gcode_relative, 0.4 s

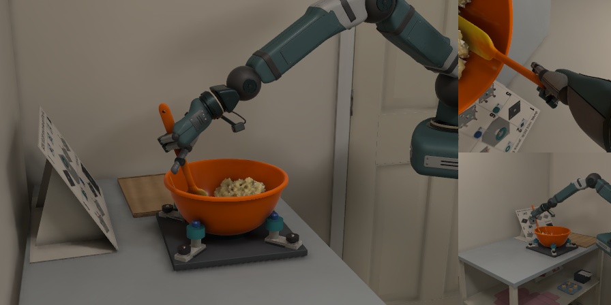R 653 501 245, 89 0 -46, -11 97 -21, 0, tips 64 97 78, 23 47 56, 6 45 54. Base. Camera 29 1611 606, 36 -89 -28, -93 -38 0

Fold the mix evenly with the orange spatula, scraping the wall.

G91 G1 X-12.3 Y-76.3 Z-2.4 A5.8 B-6.7 C-4.5 S0.0
